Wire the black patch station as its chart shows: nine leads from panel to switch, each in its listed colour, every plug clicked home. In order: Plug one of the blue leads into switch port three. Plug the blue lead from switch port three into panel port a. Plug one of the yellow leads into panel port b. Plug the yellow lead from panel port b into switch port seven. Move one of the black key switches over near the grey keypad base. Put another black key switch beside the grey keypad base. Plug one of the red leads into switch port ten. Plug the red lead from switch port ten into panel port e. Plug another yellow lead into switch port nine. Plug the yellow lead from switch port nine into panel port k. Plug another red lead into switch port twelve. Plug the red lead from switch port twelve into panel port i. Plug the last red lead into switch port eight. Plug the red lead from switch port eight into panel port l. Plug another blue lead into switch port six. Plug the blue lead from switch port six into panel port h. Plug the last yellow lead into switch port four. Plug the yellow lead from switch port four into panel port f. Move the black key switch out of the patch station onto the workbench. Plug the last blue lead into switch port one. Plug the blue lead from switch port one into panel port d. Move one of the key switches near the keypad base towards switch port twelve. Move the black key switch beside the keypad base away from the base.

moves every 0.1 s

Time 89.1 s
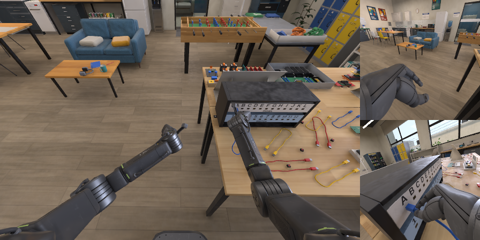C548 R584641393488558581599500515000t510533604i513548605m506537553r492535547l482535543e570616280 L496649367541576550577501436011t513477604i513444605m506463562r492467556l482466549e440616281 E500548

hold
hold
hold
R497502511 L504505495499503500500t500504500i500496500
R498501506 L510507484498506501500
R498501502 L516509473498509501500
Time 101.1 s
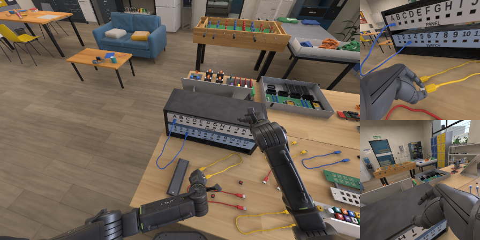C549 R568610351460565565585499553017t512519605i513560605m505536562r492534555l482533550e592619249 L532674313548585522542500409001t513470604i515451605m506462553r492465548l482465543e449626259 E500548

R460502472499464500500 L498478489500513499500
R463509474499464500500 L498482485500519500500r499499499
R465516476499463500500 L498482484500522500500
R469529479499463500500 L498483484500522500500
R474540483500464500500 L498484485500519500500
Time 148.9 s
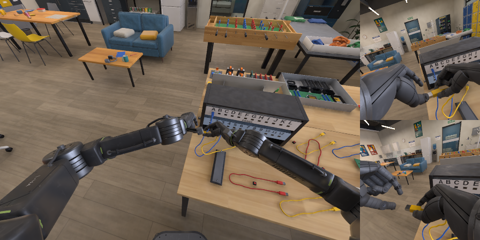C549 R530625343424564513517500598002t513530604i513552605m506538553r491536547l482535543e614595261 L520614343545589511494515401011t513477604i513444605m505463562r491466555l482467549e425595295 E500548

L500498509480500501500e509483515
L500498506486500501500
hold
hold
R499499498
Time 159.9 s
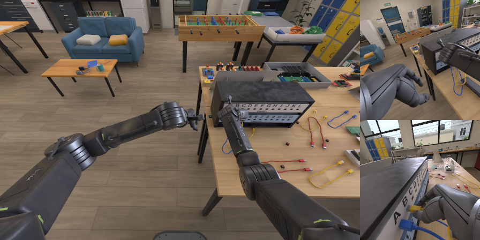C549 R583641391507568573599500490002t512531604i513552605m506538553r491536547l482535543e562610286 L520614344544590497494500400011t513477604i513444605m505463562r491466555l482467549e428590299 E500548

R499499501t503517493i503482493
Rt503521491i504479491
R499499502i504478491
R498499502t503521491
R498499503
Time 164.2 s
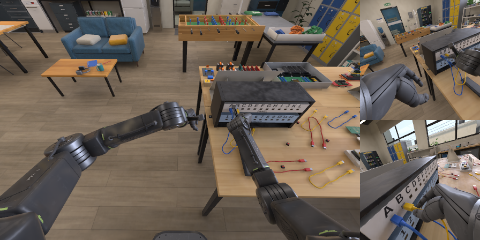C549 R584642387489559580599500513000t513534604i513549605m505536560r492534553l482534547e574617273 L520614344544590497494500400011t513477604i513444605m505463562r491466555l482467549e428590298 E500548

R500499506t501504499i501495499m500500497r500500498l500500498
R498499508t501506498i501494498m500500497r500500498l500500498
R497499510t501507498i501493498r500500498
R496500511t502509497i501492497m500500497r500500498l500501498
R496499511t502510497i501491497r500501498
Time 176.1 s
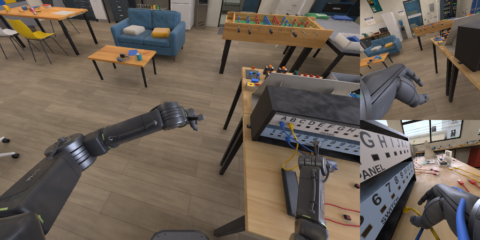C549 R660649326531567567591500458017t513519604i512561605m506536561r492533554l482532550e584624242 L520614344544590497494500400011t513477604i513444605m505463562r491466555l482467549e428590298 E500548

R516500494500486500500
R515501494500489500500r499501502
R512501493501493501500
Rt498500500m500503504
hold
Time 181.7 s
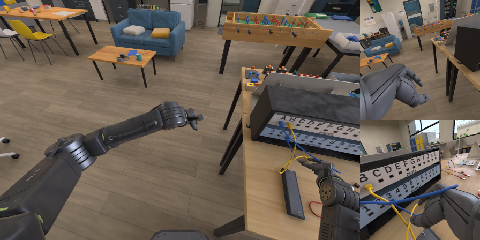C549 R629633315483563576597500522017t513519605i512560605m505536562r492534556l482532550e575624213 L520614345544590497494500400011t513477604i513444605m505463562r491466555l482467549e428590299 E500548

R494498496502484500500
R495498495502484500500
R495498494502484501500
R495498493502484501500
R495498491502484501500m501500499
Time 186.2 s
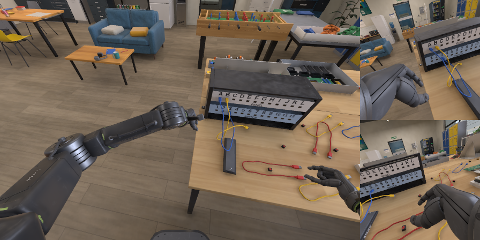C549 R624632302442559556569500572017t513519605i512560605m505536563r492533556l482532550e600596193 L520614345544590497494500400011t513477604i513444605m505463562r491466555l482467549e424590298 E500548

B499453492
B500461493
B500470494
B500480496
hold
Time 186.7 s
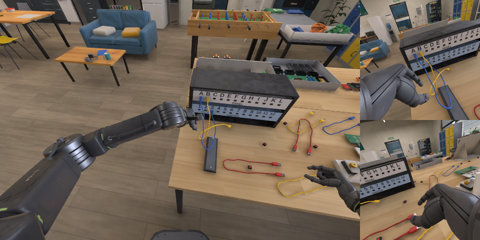C549 R623632302442559556569500572017t513519605i512560605m505536563r492533556l482532550e601595193 L519614345544590497494500400011t513477604i513444605m505463562r491466555l482467549e425590299 E500548

hold
hold
R498499499
hold
hold
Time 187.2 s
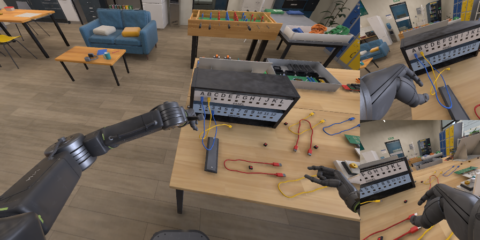C549 R624631302442559556569500572017t513519605i512560605m505536563r492533556l482532550e603596193 L520614345544590497494500400011t513477604i513444605m505463562r491466555l482467549e428590299 E500548

hold
hold
hold
hold
hold
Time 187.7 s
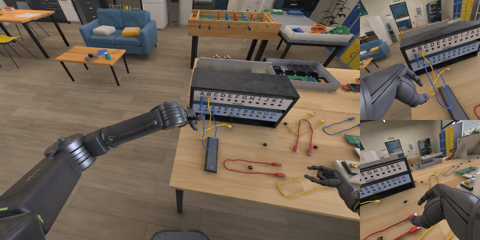C549 R624631302442559556569500572017t513519605i512560605m505536563r492533556l482532550e603596193 L520614345544590497494500400011t513477604i513444605m505463562r491466555l482467549e428590299 E500548

hold
R499498499 L499498499
R499492499e500493500 L499492499e500493500
R499483499e500484500 L498483499e500484500
R499474499e501476500 L499474499e500476500
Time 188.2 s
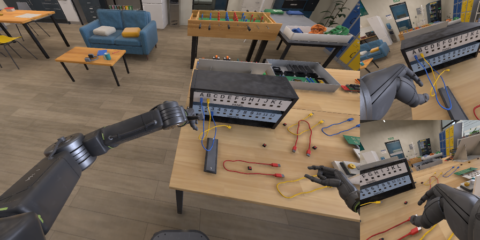C549 R624631302442559556569500572017t513519605i512560605m505536563r492533556l482532550e603597193 L520613345544590497494500400011t513477604i513444605m505463562r491466555l482467549e428591299 E500548

R499468499e502472499 L499469499e501472501
R499468499e502472499 L499469499e501472501
R499471499e501473500 L499471499e501473501
R499474499e500474500 L499474499e500474500
R499474499e500474500 L499474499e500474500
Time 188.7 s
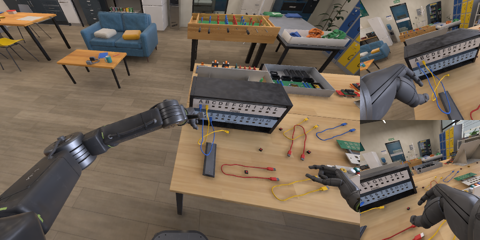C549 R624630302442559556569500572017t513519605i512560605m505536563r492533556l482532550e603596193 L520612345544590497494500400011t513477604i513444605m505463562r491466555l482467549e428591299 E500548

R499475499e500475501 L499476499e500475499
R499480499e498478502 L499480498e500477498
R498488499
hold
hold
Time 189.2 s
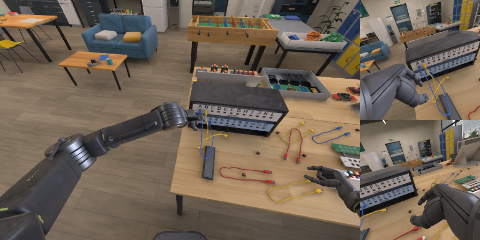C549 R624632302442559556569500572017t513519605i512560605m505536563r492533556l482532550e603596193 L520614345544590497494500400011t513477604i513444605m505463562r491466555l482467549e428590299 E500548

hold
hold
hold
B500497504
B500488516
B500476533
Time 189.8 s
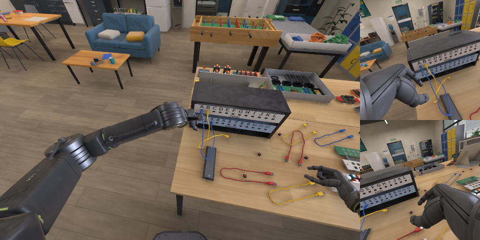C549 R624631302442559556569499572017t513519605i512560605m505536563r492533556l482532550e603596192 L520614345545589497494500400011t513477604i513444605m505463562r491466555l482467549e429590300 E500548

R503501499 B501465549
B502456560
B502452565
B502452566
B501456561
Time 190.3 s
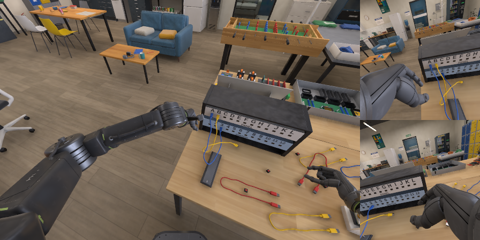C549 R623632302442558556569500572017t513519605i512560605m505536563r492533556l482532550e599596191 L519614345544590497494500400011t513477604i513444605m505463562r491466555l482467549e426590301 E500548

B501464551
B501474536
B500487519
L496499499
hold
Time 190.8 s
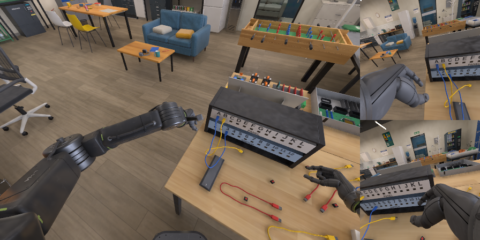C549 R623632302442559556569500572017t513519605i512560605m505536563r492533556l482532550e602595193 L519614345544590497494500400011t513477604i513444605m505463562r491466555l482467549e426590298 E500548

hold
hold
hold
R495507506499502500500
R485513513498505499500
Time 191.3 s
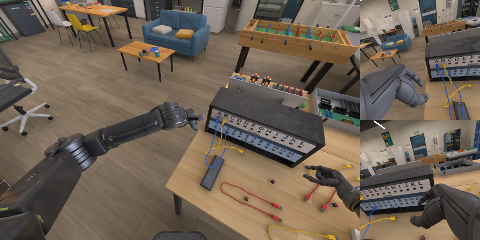C549 R622633303442559557570500571017t513519605i512560605m505536563r492533556l482532550e602596193 L520614345544590497494500400011t513477604i513444605m505463562r491466555l482467549e427590299 E500548

R474521521497507498500e501509511
R468526526497509497500e481533518
R464532533497511496500
R461536537496513496500
R460537539495514496500
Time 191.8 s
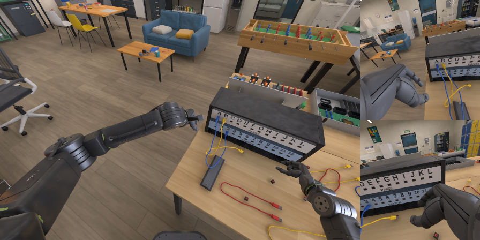C549 R609647317454564561580500559017t513519605i512560605m505536563r492533556l482532550e592611202 L520614345544590497494500400011t513477604i513444605m505463562r491466555l482467549e427590299 E500548

R461535538495513496500e432550545
R465530533495511497500e448533539
R470526527496510497500e464520532
R476521522497508498500e474512525 L499499498
R481517517498507498500e480508521
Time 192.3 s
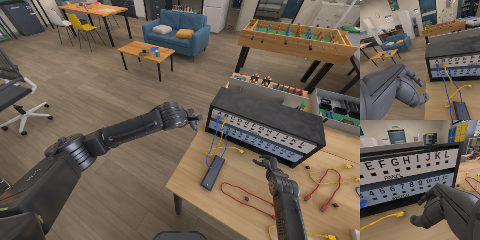C549 R596660330467569564589501546017t513519605i512560605m505536563r492533556l482532550e570626218 L520614344544590497494500400011t513477604i513444605m505463562r491466555l482467549e428590298 E500548

R488511511
hold
hold
hold
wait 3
R500499497
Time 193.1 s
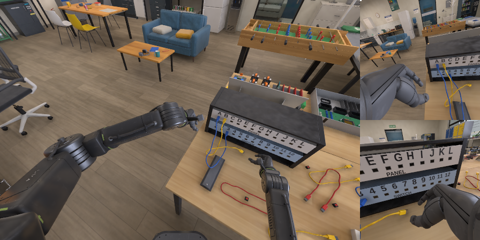C549 R594662333469570564590500544017t513519605i512560605m505536563r492533556l482532550e567627221 L520614344544590497494500400011t513477604i513444605m505463562r491466555l482467549e428590298 E500548

hold
R500499497
R500499498
hold
hold
R500505505500496500500e516498504
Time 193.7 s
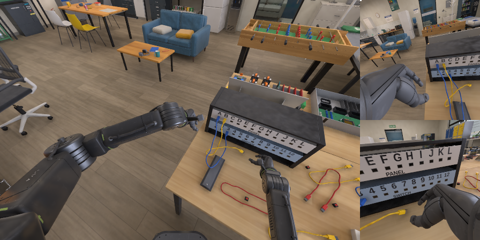C549 R594662332469570564590500544017t513519605i512560605m505536563r492533556l482532550e567627221 L520614344544590497494500400011t513477604i513444605m505463562r491466555l482467549e428590298 E500548

R501512510500492500500e529496508
R502518515500489500500e538493514
R503521517500487500500e540491518
R503519516500488500500
R503516513500490500500
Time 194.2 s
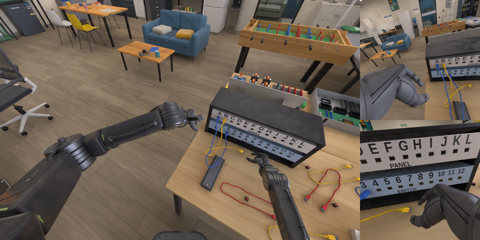C549 R594669338459570558582500557017t513519605i512560605m505536563r492533556l482532550e581625226 L519614344544590497494500400011t513477604i513444605m505463562r491466555l482467549e427590298 E500548

R502509508500494500500
hold
hold
hold
hold
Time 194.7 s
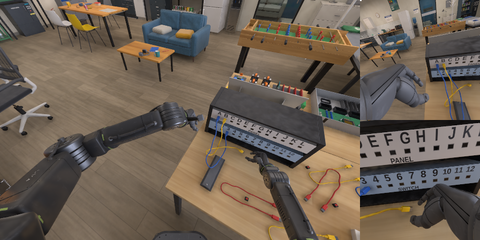C549 R595672340456570556579500561017t513519605i512560605m505536563r492533556l482532550e586623229 L520614344544590497494500400011t513477604i513444605m505463562r491466555l482467549e428590298 E500548

hold
R499499499
R498499499
hold
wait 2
R495498506t500501500i500499500
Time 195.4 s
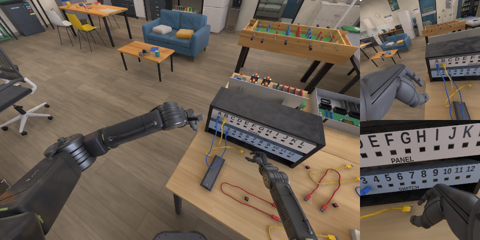C549 R595672340456570556579500561017t513519605i512560605m505536563r492533556l482532550e586623229 L520614344544590497494500400011t513477604i513444605m505463562r491466555l482467549e428590298 E500548

R490498514
R485499520
R483501522
R483506520
R485510517
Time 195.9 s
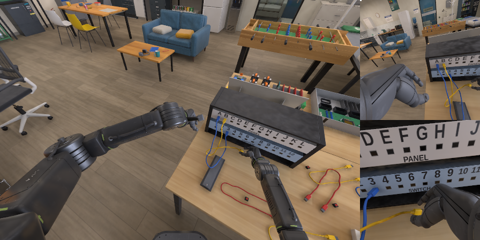C549 R589673349456570556579500561016t513519605i512559605m505536563r492533556l482532550e581625236 L520614344544590497494500400011t513477604i513444605m505463562r491466555l482467549e428590298 E500548

R489512512
R492510509
R495506505
hold
hold
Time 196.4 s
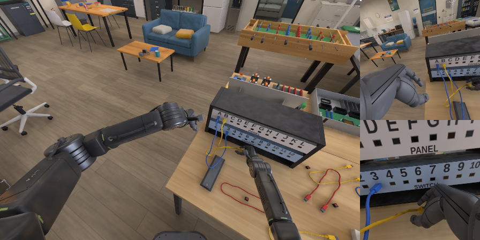C549 R586677352456570556579500561016t513519605i512559605m505536563r492533556l482532550e577626241 L520614344544590497494500400011t513477604i513444605m505463562r491466555l482467549e428590298 E500548

Rt500503500i500497500
Rt500505500i500495500
Rt500505500i500495500
Rt500505500i501495500
Rt500505500i501495500
Rt500505500i501495500
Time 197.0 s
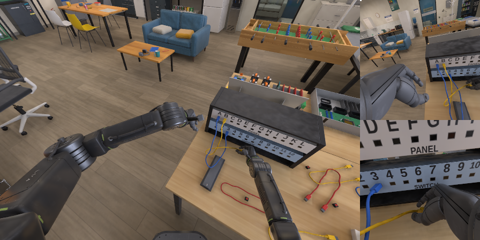C549 R586677352456570556579500561006t513526605i513553605m505536563r492533556l482532550e577626241 L520614344544590497494500400011t513477604i513444605m505463562r491466555l482467549e428590298 E500548

Rt500505500i500495500
Rt500505500i500495500
Rt499505500i500494500
Rt500506500i500499500
Rt500507499i500500499
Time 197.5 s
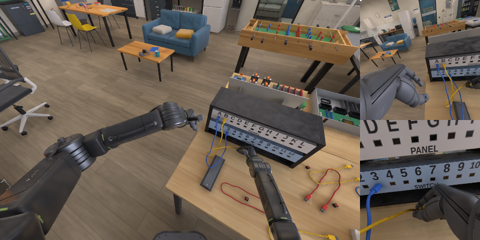C549 R586677352456570556579500561000t512531606i513548607m505536563r492533556l482532550e577626241 L520614344544590497494500400011t513477604i513444605m505463562r491466555l482467549e428590298 E500548

Rt500509499
Rt500508499
Rt500505499i501494499
Rt501507497i502488497m500500498r500501498l500501499
Rm500500497r500500497l501500498
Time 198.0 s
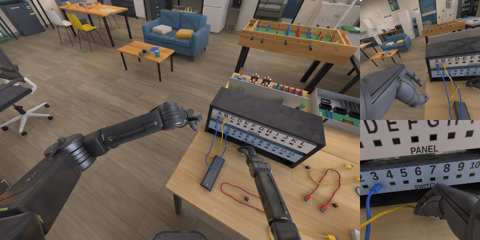C549 R586677352456570556579500561000t513536605i513549606m505536562r492533555l482533550e577626241 L520614344544590497494500400011t513477604i513444605m505463562r491466555l482467549e428590298 E500548

Rt500508497l501500498
Rm500500497r500500498l500500498
Ri501491498m500500497r500500498
Rl500501498
Rm500500498r500501498
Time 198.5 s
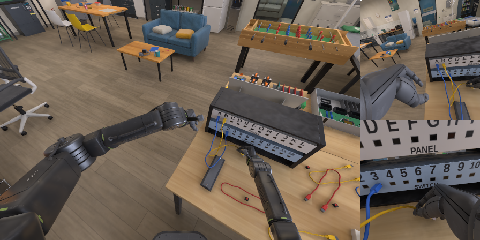C549 R586677352456570556579500561000t513534605i513547606m505536557r492533551l482533546e577626241 L520614344544590497494500400011t513477604i513444605m505463562r491466555l482467549e428590298 E500548

hold
hold
R499498492
R498497484
R496496477
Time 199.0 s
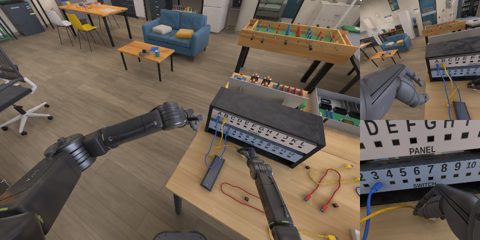C549 R586676349456570556579500561000t513534605i513547606m506536557r492534550l482534546e577626239 L520614344544590497494500400011t513477604i513444605m505463562r491466555l482467549e428590298 E500548

R496497474
R496500473
R496503473
R495507475
R496510477
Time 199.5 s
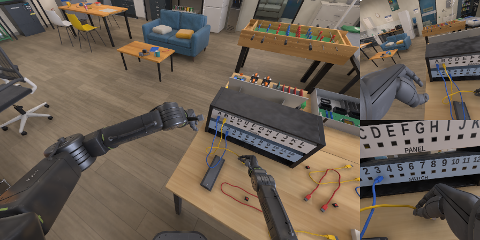C549 R584677338456570556579500561000t513534605i513547606m506536557r492534550l482534546e575627228 L520614344544590497494500400011t513477604i513444605m505463562r491466555l482467549e428590298 E500548

R497513482
R498513489
R498510494t500504499i501496499m500500501r500500501l500500501
Rt500493500i500505499m500500504r500500503l500500502
Rt500486499i500510499m500500505r500500503l500500503
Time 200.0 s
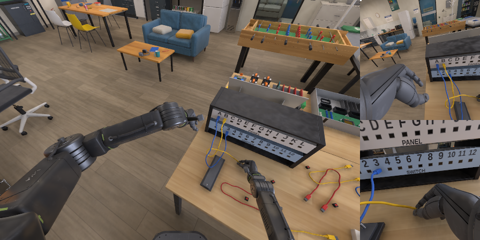C549 R583682335456570556579500561000t513532605i514549606m506536559r492534552l482534547e574627225 L520614344544590497494500400011t513477604i513444605m505463562r491466555l482467549e428590298 E500548

Rt500485499i499511499m500500504r500501503
R500499499t500490499r500500502
Rl500500501
Rt500499500i500501500
R500498499t500499500i500501500r500499501
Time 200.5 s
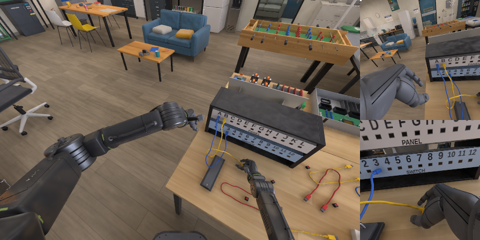C549 R584682335456570556579500561016t513519604i513559605m506536562r492534555l482534549e574627225 L520614344544590497494500400011t513477604i513444605m505463562r491466555l482467549e428590298 E500548

R501495498l500499501
R503491495
R507483490
R511477484l501500500
R516472477
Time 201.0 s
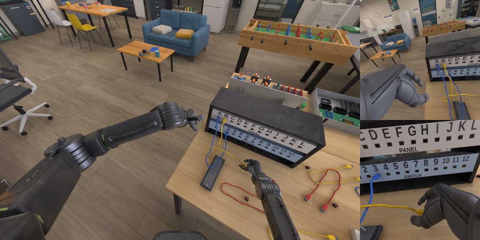C549 R587676331457571556579500561017t513519604i513560605m506536562r492533556l482533550e577625221 L520614344544590497494500400011t513477604i513444605m505463562r491466555l482467549e428590298 E500548

R518471475
R513479481e520488480
R506489490e513493491
Re506497498
hold
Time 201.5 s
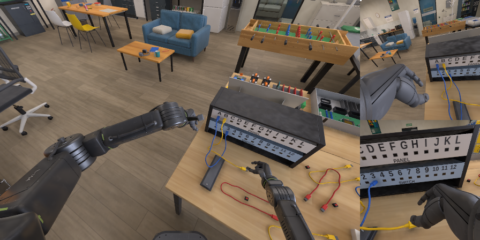C549 R591669325456570556579500561017t513519604i513560605m506536562r492533556l482533550e583621214 L519614345544590497494500400011t513477604i513444605m505463562r491466555l482467549e427590299 E500548

hold
R500499499500499499500
R502500498499495498500
R504501499497490497500
R505502499495485496500
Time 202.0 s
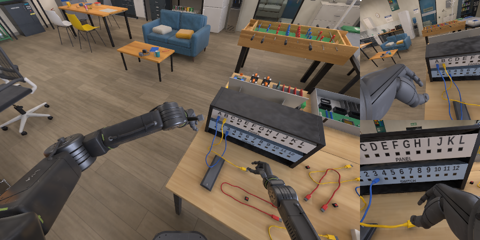C549 R592670325454573551574500567017t513519604i513560605m506536562r492533556l482533550e588619214 L520614344544590497494500400011t513477604i513444605m505463562r491466555l482467549e428590299 E500548

R507502499494481495500
R508502499494478493500
R509503498494477492500
R509502498495478492500
R508501497496480493500
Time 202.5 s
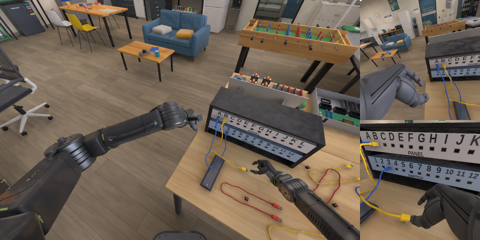C549 R595672324449581529549500587017t513519604i513560605m506536562r492533556l482533550e612603224 L519614344544590497494500400011t513477604i513444605m505463562r491466555l482467549e427590298 E500548

R507501497497484494500
R505501497497488495500
R503499498498492497500
hold
hold
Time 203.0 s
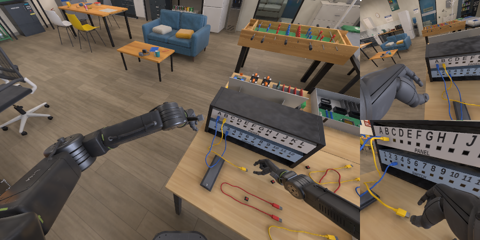C549 R597672323450585519536500593017t513519604i513560605m506536562r492533556l482533550e621591234 L519614344544590497494500400011t513477604i513444605m505463562r491466555l482467549e427590298 E500548

hold
hold
hold
R491505502500495500500
R484512505500489500500
R481517507500486500500
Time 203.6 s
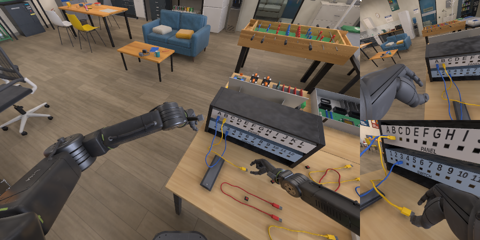C549 R593675325448584515528500596017t513519604i513560605m506536562r492533556l482533550e622590239 L519614344544590497494500400011t513477604i513444605m505463562r491466555l482467549e427590299 E500548

R485519506500487499500
R491518503500491499500
R493514500
R496508498
R497504497
